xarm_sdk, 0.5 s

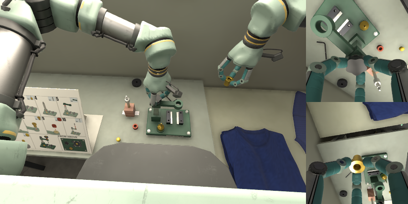R 486 -268 254, 0 0 -100, -77 64 0, 24, tips 0 -20 146, 18 10 146, -17 9 146. L 425 5 187, 0 0 -100, -97 24 0, 28, tips 0 20 145, 15 -17 145, -22 -4 145. Base. Head 3 56. Camera 98 2 654, 55 3 -83, 5 -100 0
right.set_servo_cartesian([485.8, -267.7, 253.7, -179.9, 0.2, -130.0])
right.set_gripper_position(143)
right.move_thumb(0.0, -20.0, 146.0)
right.move_index(17.9, 10.1, 145.6)
right.move_middle(-16.8, 9.1, 146.5)
left.set_servo_cartesian([425.5, 4.6, 187.4, 179.8, 0.2, -104.2])
left.set_gripper_position(167)
left.move_thumb(0.0, 20.4, 145.0)
left.move_index(15.3, -16.8, 144.9)
left.move_middle(-22.3, -4.1, 144.7)
base.move(0.0, 0.0, 0.0)
head.move(2.9, 56.1)

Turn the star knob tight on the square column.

right.set_servo_cartesian([485.8, -267.7, 253.8, -179.9, 0.2, -130.0])
right.set_gripper_position(54)
right.move_thumb(0.0, -8.3, 140.5)
right.move_index(4.0, 1.2, 138.4)
right.move_middle(-2.3, 0.6, 139.2)
left.set_servo_cartesian([425.8, 4.5, 189.1, 180.3, 0.2, -117.4])
left.set_gripper_position(75)
left.move_thumb(0.0, -8.2, 127.6)
left.move_index(-13.3, 16.4, 116.9)
left.move_middle(20.1, -0.4, 117.7)
